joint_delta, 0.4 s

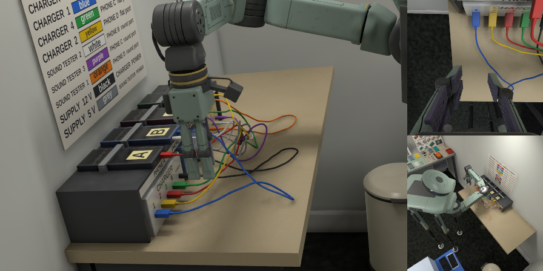R joints -35 106 -82 98 107 -96 89, 259 503 939, 1 0 -100, 72 -69 0, 42. Torso joints 619. Base. Camera -564 892 1360, 83 -40 -38, -49 -86 -17

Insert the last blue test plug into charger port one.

R498500501499503498501500
